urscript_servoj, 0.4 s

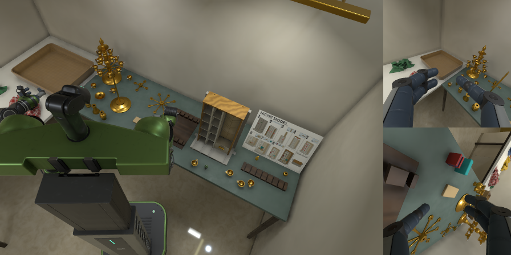R joints 6 9 90 6 -81 -95, 590 -168 905, 26 69 -68, -19 72 66, 66, tips 0 -42 146, 12 41 147, -12 41 147. L joints 49 11 141 70 -97 76, 501 436 1296, 91 25 -35, 26 -96 0, 34, tips 0 26 145, 12 -25 147, -12 -25 146. Torso joints 709. Base. Camera -377 -296 2276, 56 -7 -83, -3 -100 6
servoj([0.1132, 0.1576, 1.5765, 0.0984, -1.4171, -1.6500]) # right
rq_move(122) # right
set_thumb([0.000, -0.042, 0.146]) # right
set_index([0.012, 0.041, 0.147]) # right
set_middle([-0.012, 0.041, 0.147]) # right
servoj([0.8562, 0.1893, 2.4666, 1.2243, -1.6942, 1.3249]) # left
rq_move(187) # left
set_thumb([0.000, 0.026, 0.145]) # left
set_index([0.012, -0.025, 0.147]) # left
set_middle([-0.012, -0.025, 0.146]) # left
set_torso([0.709])
set_base([0.000, 0.000, 0.0000])

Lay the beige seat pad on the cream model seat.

servoj([-0.1459, 0.2849, 1.4499, -0.2476, -1.3362, -1.8425]) # right
rq_move(121) # right
set_index([0.012, 0.042, 0.147]) # right
servoj([0.8573, 0.1892, 2.4666, 1.2260, -1.6946, 1.3248]) # left
set_base([0.000, 0.000, 0.0001])
